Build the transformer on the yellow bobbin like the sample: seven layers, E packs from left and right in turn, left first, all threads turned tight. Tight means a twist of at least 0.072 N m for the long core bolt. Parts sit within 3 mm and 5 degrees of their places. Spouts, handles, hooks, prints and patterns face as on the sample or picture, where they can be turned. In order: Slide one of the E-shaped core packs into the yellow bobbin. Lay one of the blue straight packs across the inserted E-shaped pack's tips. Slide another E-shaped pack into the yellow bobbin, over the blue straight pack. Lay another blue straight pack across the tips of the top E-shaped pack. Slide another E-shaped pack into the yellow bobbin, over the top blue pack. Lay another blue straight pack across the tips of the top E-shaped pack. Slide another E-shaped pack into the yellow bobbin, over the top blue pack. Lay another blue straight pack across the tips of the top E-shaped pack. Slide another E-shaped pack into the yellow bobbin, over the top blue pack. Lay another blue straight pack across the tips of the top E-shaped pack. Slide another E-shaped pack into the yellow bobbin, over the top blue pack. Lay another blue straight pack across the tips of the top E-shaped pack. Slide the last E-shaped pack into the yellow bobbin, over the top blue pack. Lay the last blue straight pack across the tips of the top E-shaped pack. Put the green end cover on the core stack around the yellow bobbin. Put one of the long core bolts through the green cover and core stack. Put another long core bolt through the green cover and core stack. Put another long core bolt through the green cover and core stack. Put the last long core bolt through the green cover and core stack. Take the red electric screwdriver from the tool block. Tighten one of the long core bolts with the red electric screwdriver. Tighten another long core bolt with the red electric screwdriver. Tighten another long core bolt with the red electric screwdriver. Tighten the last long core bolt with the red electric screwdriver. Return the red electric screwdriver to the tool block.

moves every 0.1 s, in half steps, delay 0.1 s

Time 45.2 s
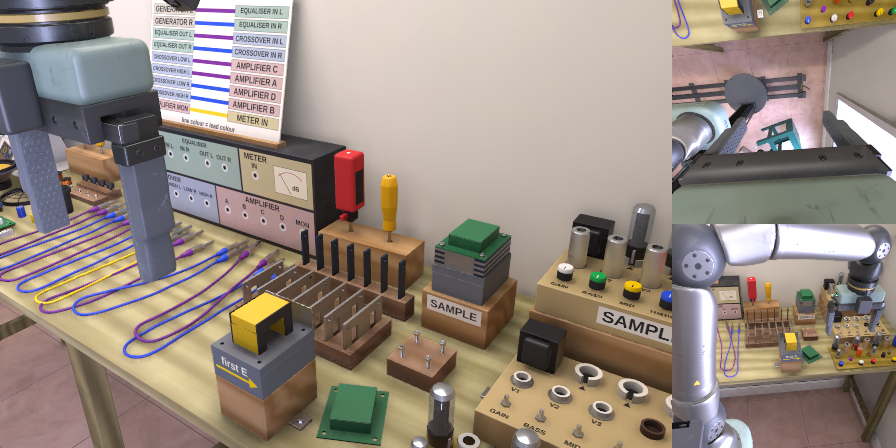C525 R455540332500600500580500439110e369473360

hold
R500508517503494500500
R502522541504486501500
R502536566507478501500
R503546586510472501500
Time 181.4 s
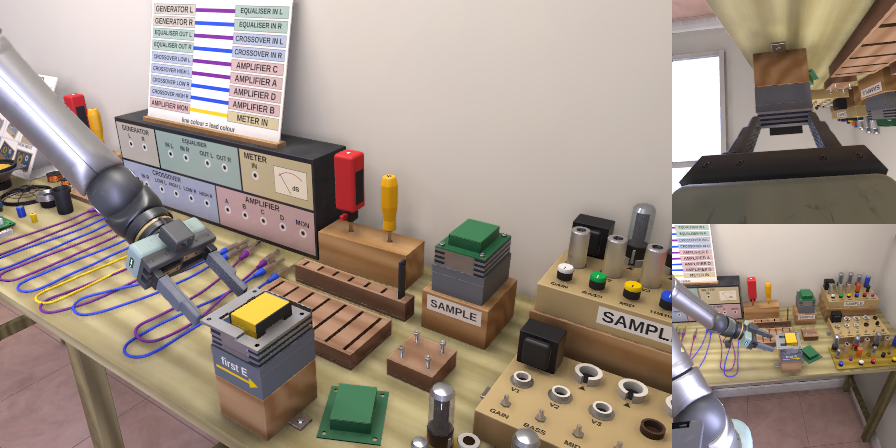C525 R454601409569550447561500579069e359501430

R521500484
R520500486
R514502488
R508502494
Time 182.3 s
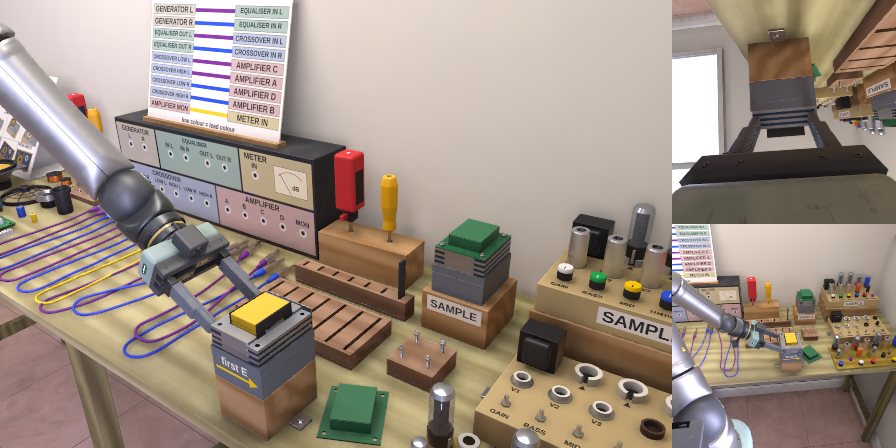C525 R460601405569550447561500579069e362502430

R477478541
R501480565
R538486581500500500462
R555490587
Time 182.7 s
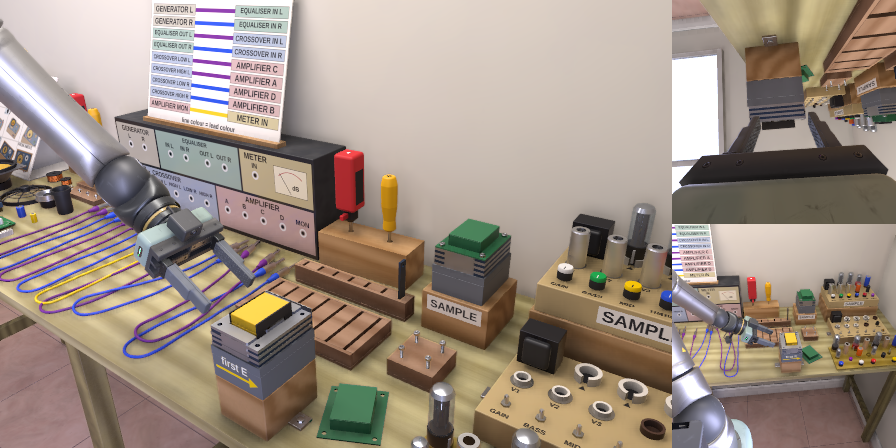C525 R459597416569550447561500579069e363501429

R559490585501500501500
R569496578
R577504570
R586512558500498500500
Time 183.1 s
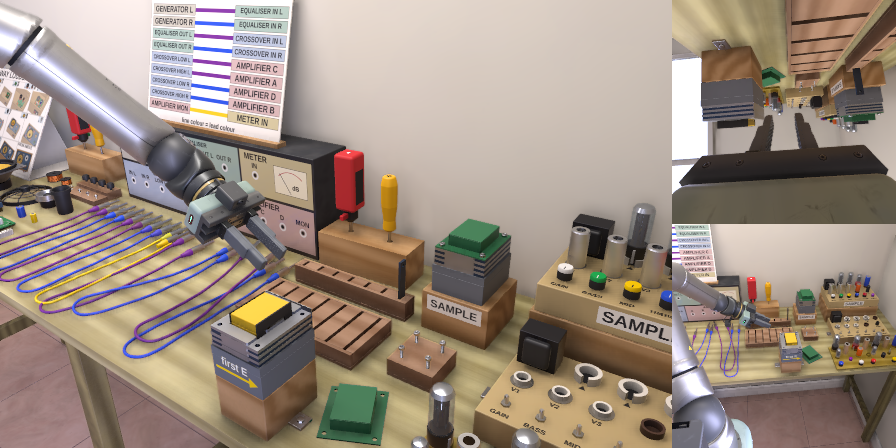C525 R472596433568551447561500579031e371506432

R593516545
R597520538
R598522537
R598522537
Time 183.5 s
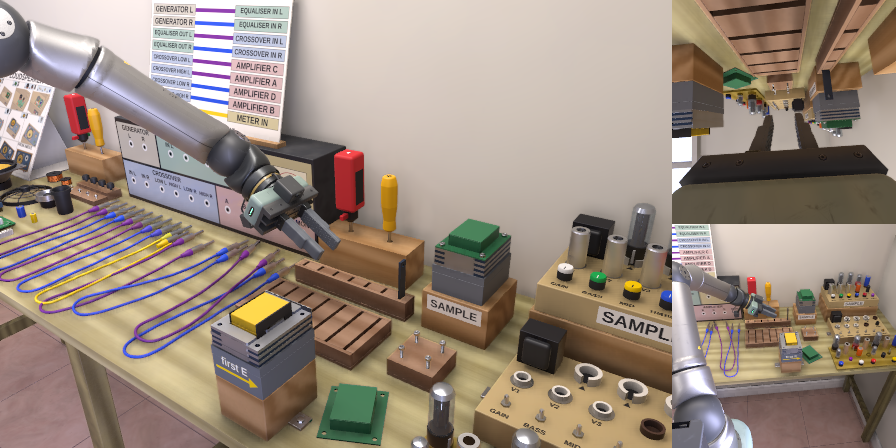C525 R494600445568551447561500579031e391523437

R595522534
R580524524501498501500
R562526510
R544526498
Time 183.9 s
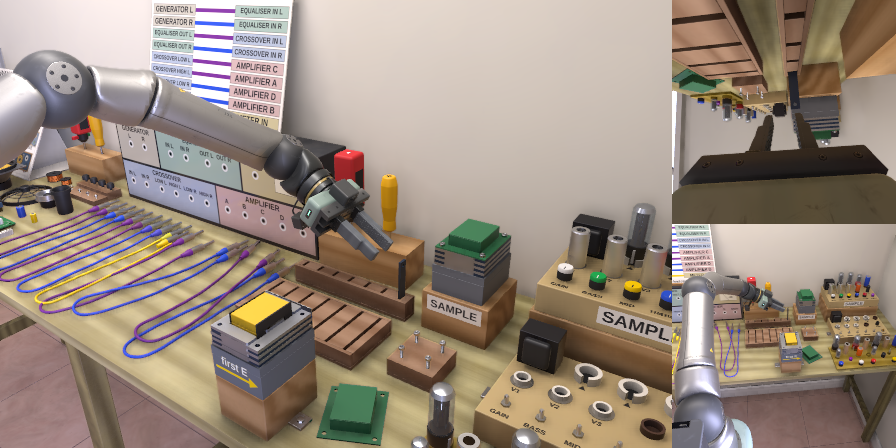C525 R513605451567552448561500579031e406539436

R530524492
R514514494
R506506497
hold
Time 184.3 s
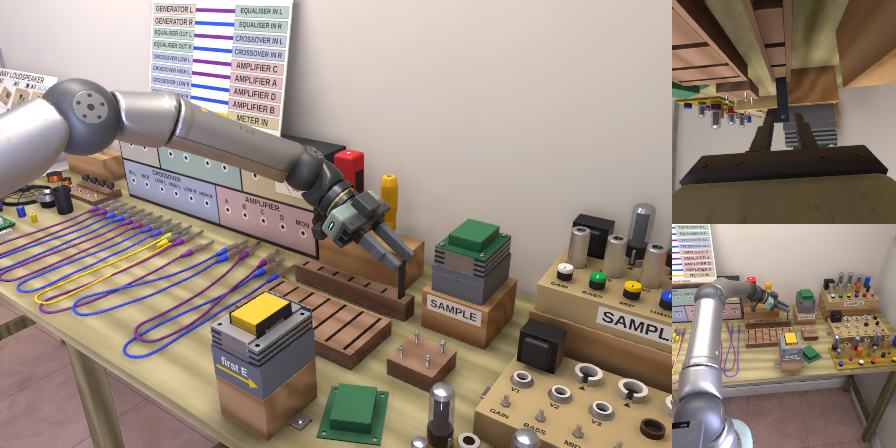C525 R519609450568552448561500579031e409543435

hold
hold
R500500500500500500470
hold
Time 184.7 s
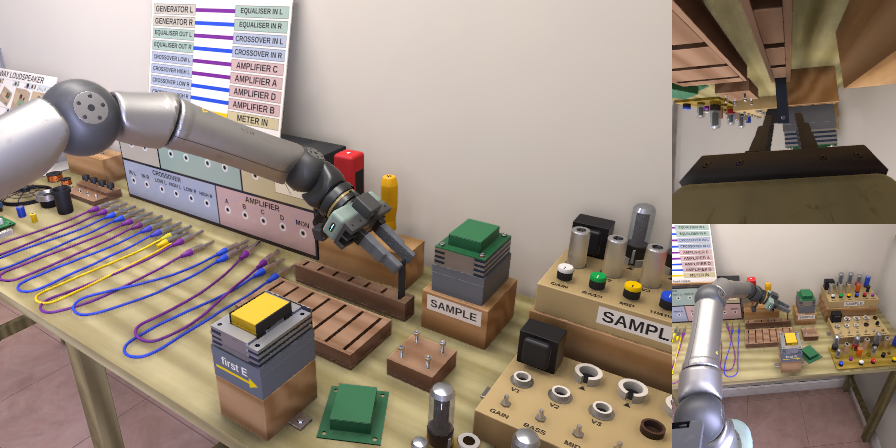C525 R519609450568552448561500580015e409543435

hold
hold
R500496500
R500474500
R499446499
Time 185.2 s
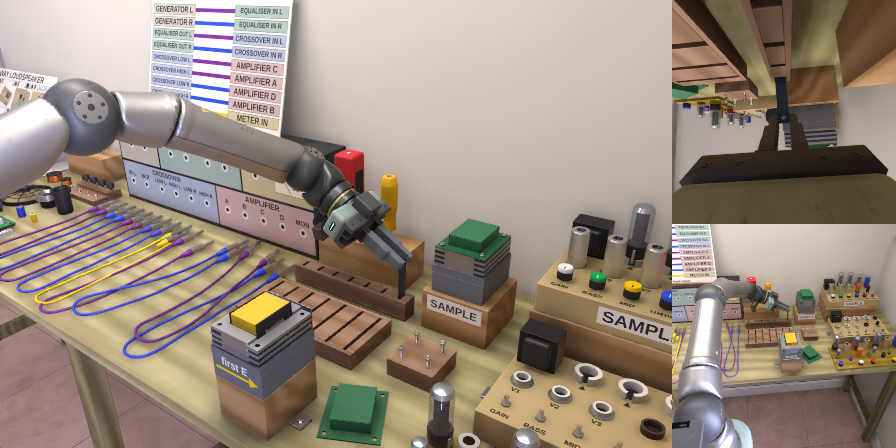C525 R519608450568552448561500580015e409543435

R494424494506504500500
R490416490510508501500
R483428480517514503500
R476448474525518502500
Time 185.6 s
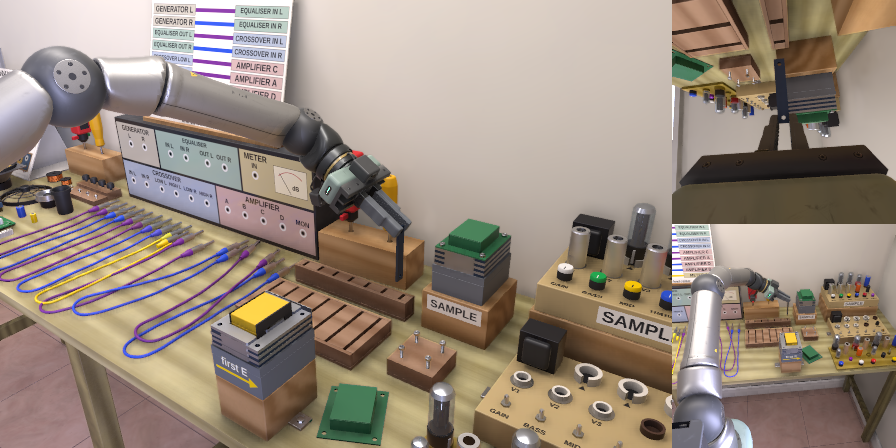C525 R517590447564556448565494576015e407529430

R471466469528520502500
R468478464528522505500
R468486461528522505500
R467488459528520505500e480444469
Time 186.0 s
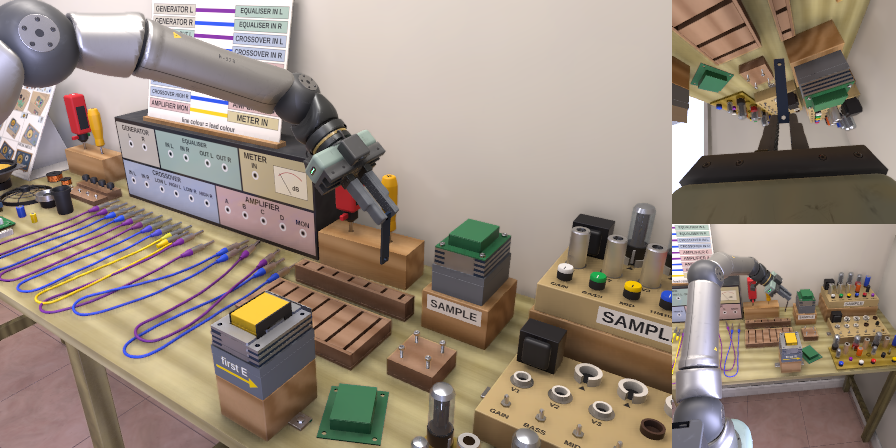C525 R510584440555569453577481561015e404515423

R465490458528520505500e480446466
R464490460528522505500
R467488459528522505500
R465488461530520504500
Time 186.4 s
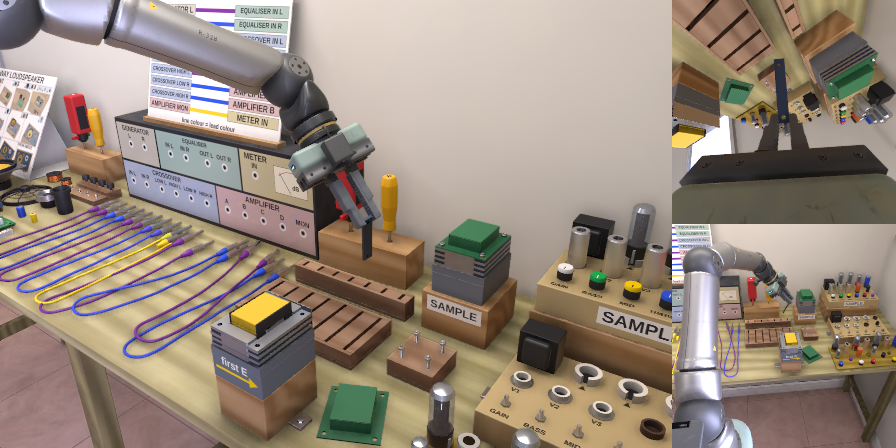C525 R503582432546579460585473545015e400506417

R465490461530520504500
R467490459528520505500
R468490461528520505500
R467490459528522505500
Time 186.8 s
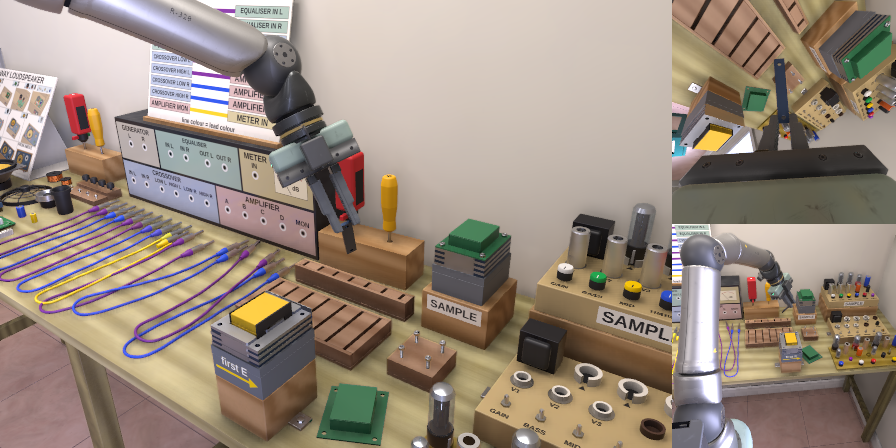C525 R495580423539588473591467525015e396495407

R467496459528520505500
R468502458527520504500
R470508454527522504500
R470514451530520504500
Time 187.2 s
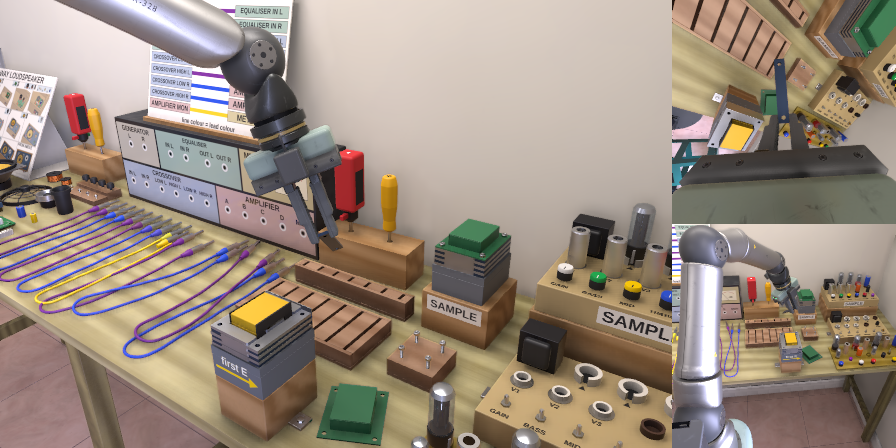C525 R487580412532594488595467499015e391485392

R470516451530520504500
R470516451528520505500
R470518451528520505500
R470518451530520504500
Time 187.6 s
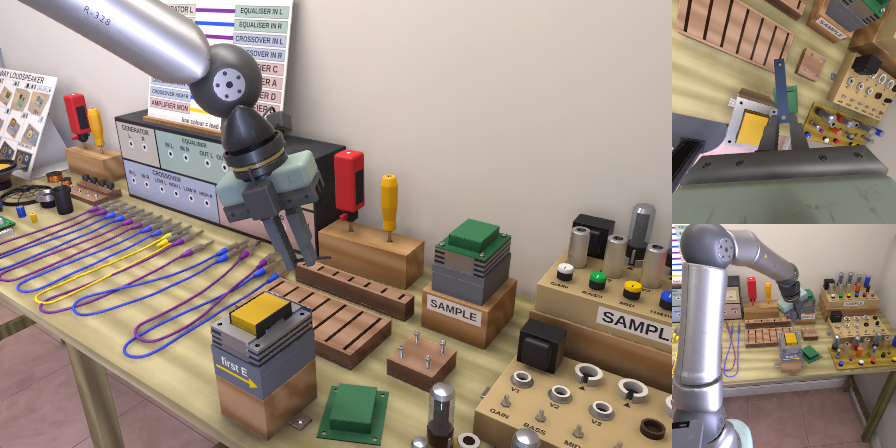C525 R481583402529596503594472480015e389482384

R470516451530520504500
R472516451528520505500
R472516451528520505500
R471516452528520505500
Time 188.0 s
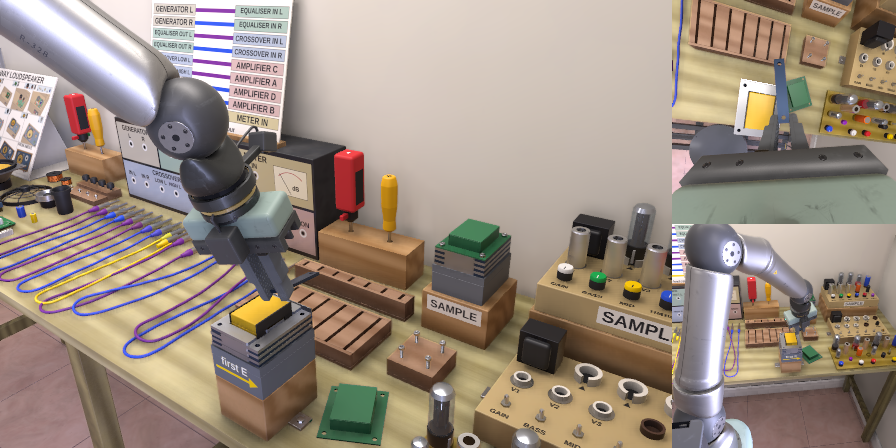C525 R474587391528594520590482460015e386479373

R471522455528520505500
R474530464528520502500
R477536475525518502500
R481538488520514503500
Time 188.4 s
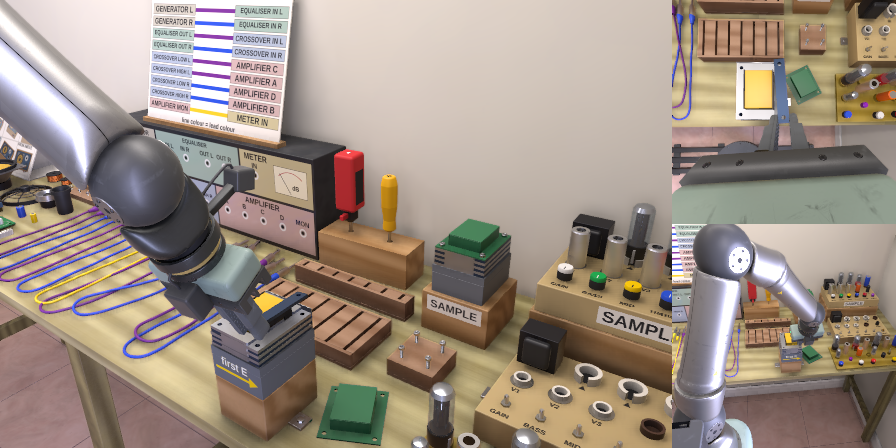C525 R468594382531588537582496442015e386478363

R486536497511508503500
R490528502
R496514501
hold
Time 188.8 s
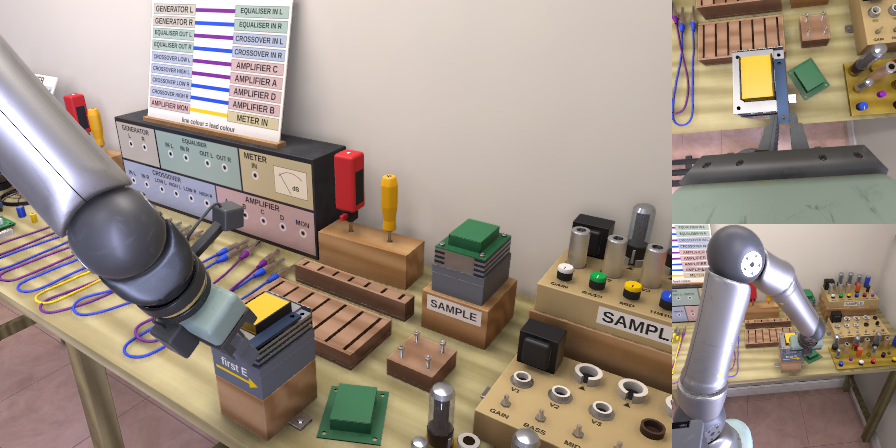C525 R466600381531586540579500439015e390479361

hold
R501500501500500500510
R501500501501500499508
R499500499
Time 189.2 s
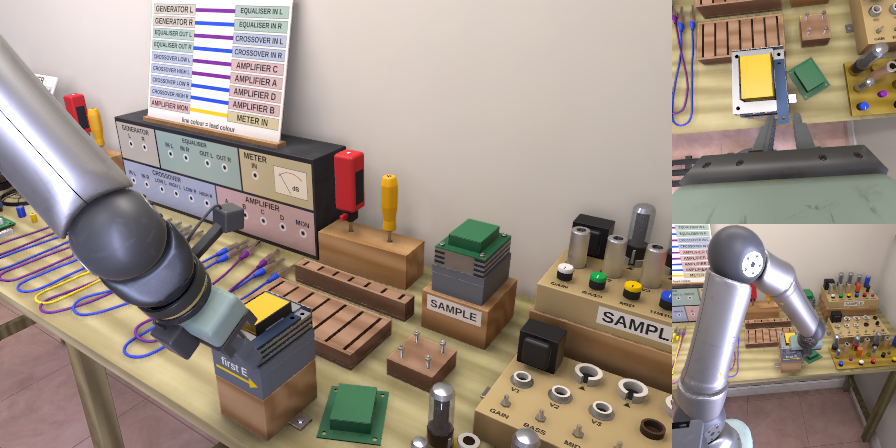C525 R466600382531586540579500439025e390480361

R490500487
R484500479
R486500480
R490500487
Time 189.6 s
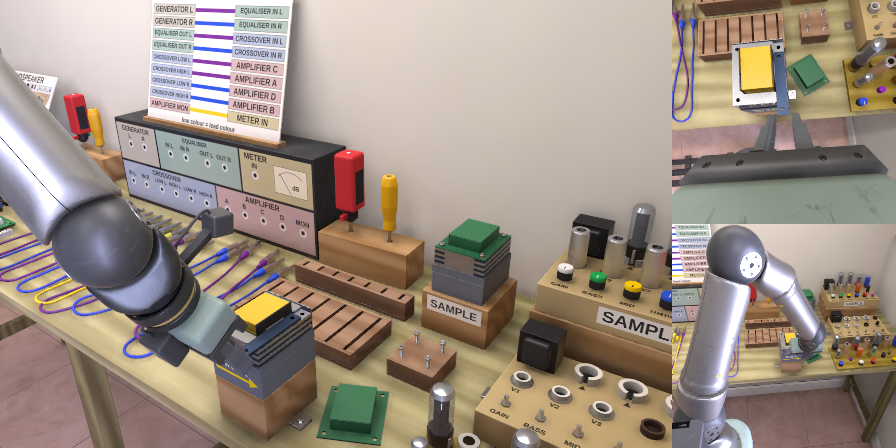C525 R463600378532586541579500439023e389479360

R494500494
hold
hold
R500500500501500501477
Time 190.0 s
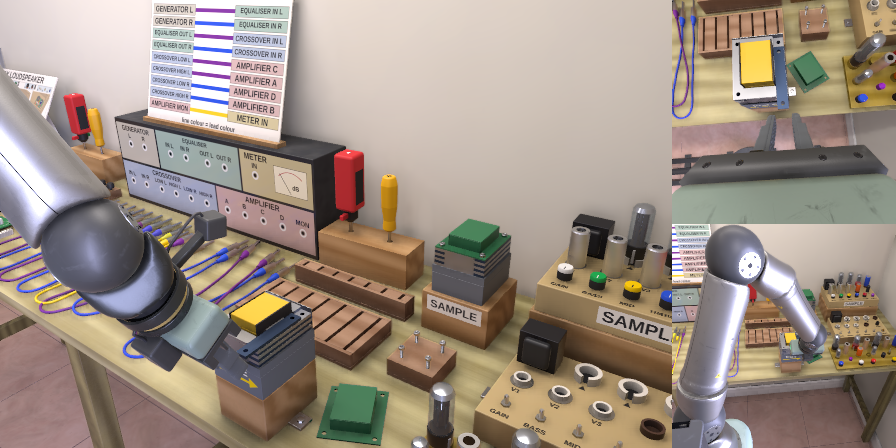C525 R462600377532586541579500439023e388479360

hold
R500500500500500500500
R500500500
R504500504
R512500514
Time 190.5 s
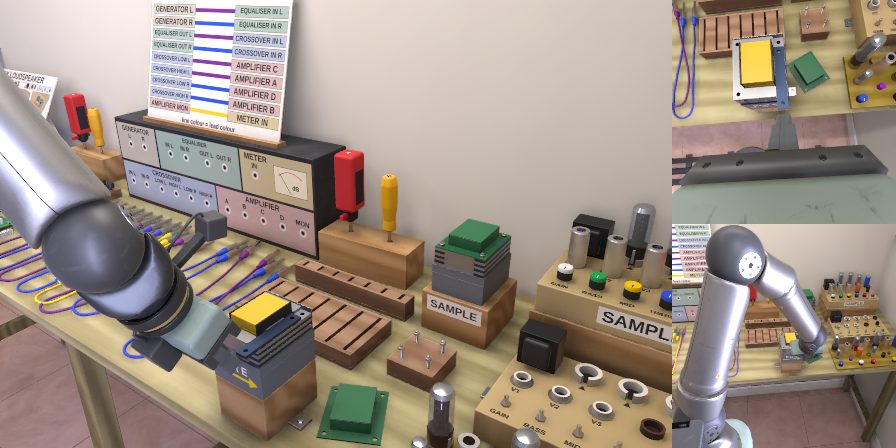C525 R462600377531586541579500439000e388479360

R516500521
R516500521
R512502517
R507502510
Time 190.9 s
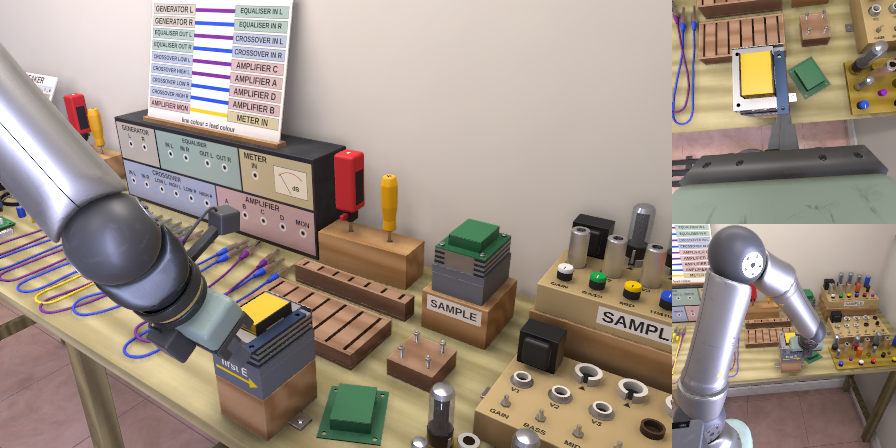C525 R465600381531586541579500439000e390480361

R504500504
hold
hold
hold
R500478492497494500500
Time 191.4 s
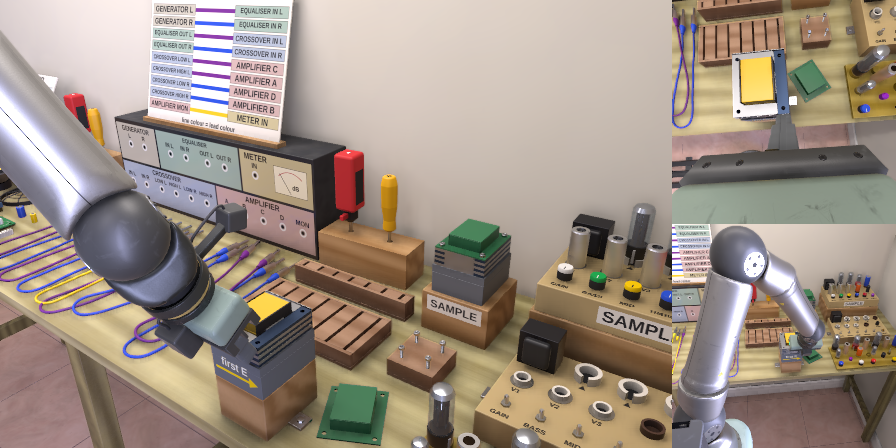C525 R466600382531586541579500439000e391480361

R507456484494488503500
R531450494489480506500
R558454509485474507540
R571468522485472507540
